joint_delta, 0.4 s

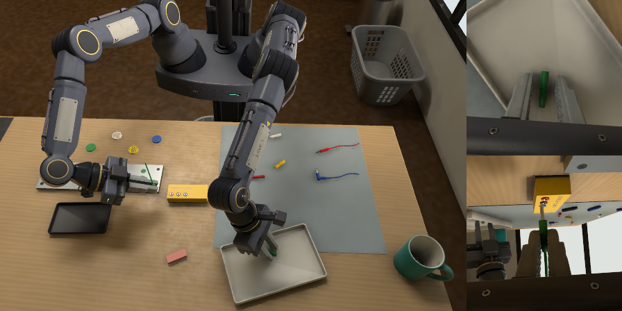R joints 13 68 11 45 26 87 64, 607 -104 82, -22 84 -50, -97 -25 0, 7. L joints -8 79 0 31 -52 74 -84, 718 212 20, 16 47 -87, 95 -30 1, 24. Torso joints 476. Camera 1022 158 825, -58 -7 -81, -12 99 0

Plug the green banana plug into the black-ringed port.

R500500500500500500500493 L498475515499520523486540
